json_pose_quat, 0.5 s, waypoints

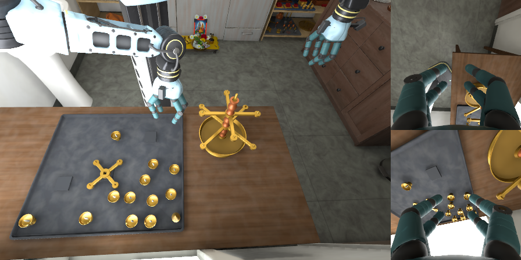R 396 -163 209, 17 -20 -97, 77 64 0, 47, tips 18 -31 131, 19 32 131, -19 31 131, -19 -31 131. L 502 380 299, 0 -1 -100, 88 -47 0, 32, tips 19 24 131, 19 -24 131, -19 -24 131, -19 24 131. Base. Camera 730 -297 686, -42 32 -85, 54 84 5
{"right": {"position": [0.396, -0.163, 0.209], "rotation": [0.118, 0.419, 0.899, -0.055], "gripper": 0.047, "thumb": [0.018, -0.031, 0.131], "index": [0.019, 0.032, 0.131], "middle": [-0.019, 0.031, 0.131], "ring": [-0.019, -0.031, 0.131]}, "left": {"position": [0.502, 0.380, 0.299], "rotation": [0.003, 0.857, 0.516, 0.000], "gripper": 0.032, "thumb": [0.019, 0.024, 0.131], "index": [0.019, -0.024, 0.131], "middle": [-0.019, -0.024, 0.131], "ring": [-0.019, 0.024, 0.131]}, "base": [0.000, 0.000, 0.000]}

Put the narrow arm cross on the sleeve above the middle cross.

{"right": {"position": [0.394, -0.347, 0.117], "rotation": [0.025, 0.570, 0.821, -0.018], "gripper": 0.046, "index": [0.019, 0.031, 0.131], "middle": [-0.019, 0.032, 0.131], "ring": [-0.019, -0.032, 0.131]}, "left": {"position": [0.502, 0.379, 0.299], "rotation": [0.002, 0.857, 0.516, 0.000], "index": [0.019, -0.025, 0.131], "ring": [-0.019, 0.025, 0.131]}}
